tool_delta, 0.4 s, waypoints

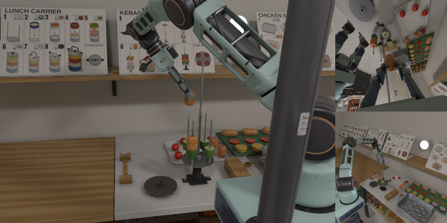R 78 254 958, 61 79 1, -1 -1 100, 36. Base. Camera 603, 0 32 95, 100 -1 0

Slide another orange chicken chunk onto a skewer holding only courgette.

R549500561501499499496 B500500500
